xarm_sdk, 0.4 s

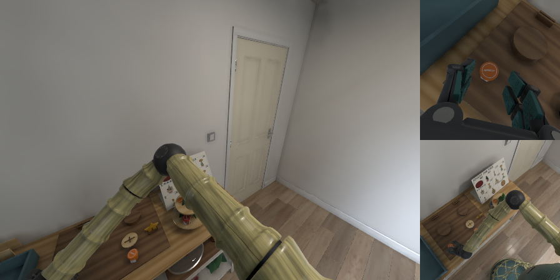R 641 339 106, 52 30 -80, 50 -87 -1, 62. Camera 132 -44 829, 81 -43 -40, -47 -88 0
arm.set_servo_cartesian([640.8, 339.1, 105.8, -179.6, -36.8, 29.8])
arm.set_gripper_position(468)

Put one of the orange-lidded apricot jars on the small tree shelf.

arm.set_servo_cartesian([648.4, 344.6, 82.2, -179.9, -37.0, 30.0])
